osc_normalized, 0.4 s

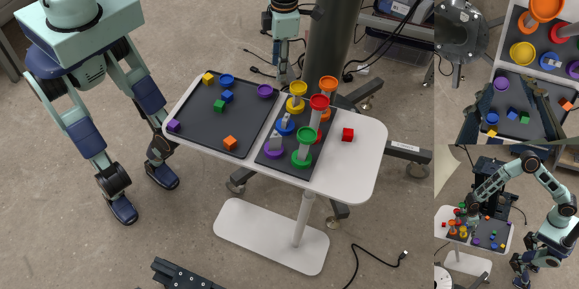R 467 327 836, 1 1 -100, 77 -64 0, 56. Base. Camera 933 -329 1519, -46 40 -79, 71 70 -6

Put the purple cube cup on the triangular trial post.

[-0.191, -0.041, -0.348, -0.012, 0.004, -0.001, 0.18, 0.000, 0.000, 0.000]
